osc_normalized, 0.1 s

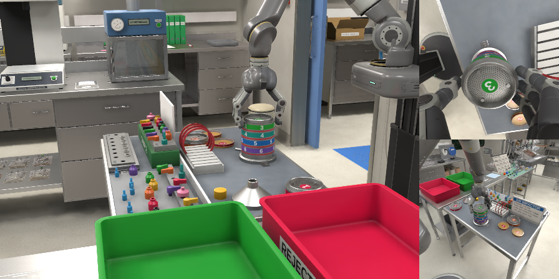R 543 59 137, 0 0 -100, 98 -18 0, 109, tips 0 -66 176, 30 59 179, 0 66 178, -30 60 178. Base. Camera 962 1497 539, -17 -94 -30, -98 18 -1

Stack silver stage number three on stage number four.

[0.000, 0.000, 0.000, 0.000, 0.000, 0.000, -0.61, 0.000, -0.011, 0.000, 0.000, 0.025, 0.000, 0.000, 0.009, 0.000, 0.000, 0.025, 0.000, 0.000, 0.000, 0.000]
